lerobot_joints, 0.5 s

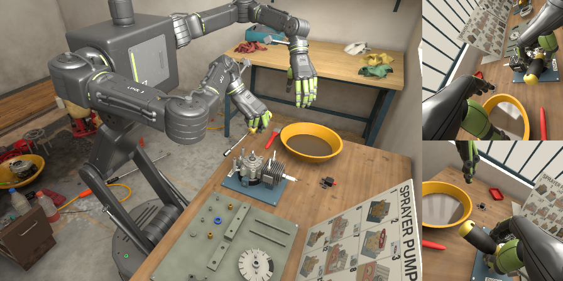R joints 82 -1 -91 105 44 -102 117, 411 120 976, 5 14 -99, 98 -22 2, 18, tips 15 30 124, 23 65 124, 6 61 125, -10 43 56, -22 42 51. L joints 109 65 -109 101 114 -52 -28, 489 265 1039, 0 -1 -100, -57 82 -1, 96, tips 15 9 124, 21 -103 125, 4 -104 125, -13 -104 122, -28 -103 103. Torso joints 451. Base. Camera 651 -596 1476, -40 70 -60, 87 48 -2
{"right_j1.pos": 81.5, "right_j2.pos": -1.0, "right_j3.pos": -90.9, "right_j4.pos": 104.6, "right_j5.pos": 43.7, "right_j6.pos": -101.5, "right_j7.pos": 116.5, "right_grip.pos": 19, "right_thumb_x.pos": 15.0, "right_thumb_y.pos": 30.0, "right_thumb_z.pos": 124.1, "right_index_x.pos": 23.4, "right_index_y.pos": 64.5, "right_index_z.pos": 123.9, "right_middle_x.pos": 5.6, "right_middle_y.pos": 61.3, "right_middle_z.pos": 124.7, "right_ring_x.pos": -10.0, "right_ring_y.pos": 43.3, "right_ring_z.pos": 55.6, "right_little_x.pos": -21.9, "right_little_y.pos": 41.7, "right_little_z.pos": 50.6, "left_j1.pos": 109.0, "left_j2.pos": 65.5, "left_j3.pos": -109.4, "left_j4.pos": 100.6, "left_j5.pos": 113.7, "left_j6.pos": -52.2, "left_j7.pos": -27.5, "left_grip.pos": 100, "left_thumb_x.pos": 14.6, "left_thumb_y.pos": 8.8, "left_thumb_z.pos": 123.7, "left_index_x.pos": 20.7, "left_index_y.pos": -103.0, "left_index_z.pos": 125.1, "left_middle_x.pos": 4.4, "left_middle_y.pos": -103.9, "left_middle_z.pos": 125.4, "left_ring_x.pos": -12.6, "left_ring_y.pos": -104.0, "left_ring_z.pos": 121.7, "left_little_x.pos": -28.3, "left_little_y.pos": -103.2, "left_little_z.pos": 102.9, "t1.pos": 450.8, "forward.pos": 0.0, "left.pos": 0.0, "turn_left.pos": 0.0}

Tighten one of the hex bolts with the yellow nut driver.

{"right_j1.pos": 73.9, "right_j2.pos": 31.6, "right_j3.pos": -85.5, "right_j4.pos": 125.2, "right_j5.pos": 33.3, "right_j6.pos": -61.2, "right_j7.pos": 111.4, "right_grip.pos": 4, "right_thumb_x.pos": 17.1, "right_thumb_y.pos": 55.1, "right_thumb_z.pos": 115.1, "right_index_x.pos": 22.4, "right_index_y.pos": 55.1, "right_index_z.pos": 121.1, "right_middle_x.pos": 5.3, "right_middle_y.pos": 45.6, "right_middle_z.pos": 116.9, "right_ring_x.pos": -10.3, "right_ring_y.pos": 42.7, "right_ring_z.pos": 55.8, "right_little_x.pos": -21.1, "right_little_y.pos": 40.8, "right_little_z.pos": 51.4, "left_j1.pos": 124.8, "left_j2.pos": 54.7, "left_j3.pos": -114.1, "left_j4.pos": 118.9, "left_j5.pos": 84.3, "left_j6.pos": -56.7, "left_j7.pos": 44.6, "left_grip.pos": 64, "left_thumb_x.pos": 14.7, "left_thumb_y.pos": -10.5, "left_thumb_z.pos": 124.7, "left_index_x.pos": 20.7, "left_index_y.pos": -86.4, "left_index_z.pos": 125.8, "left_middle_x.pos": 4.4, "left_middle_y.pos": -85.6, "left_middle_z.pos": 125.4, "left_ring_x.pos": -12.6, "left_ring_y.pos": -86.1, "left_ring_z.pos": 121.7, "left_little_x.pos": -27.2, "left_little_y.pos": -86.0, "left_little_z.pos": 109.2, "t1.pos": 450.9, "forward.pos": 0.0, "left.pos": 0.0, "turn_left.pos": 0.0}
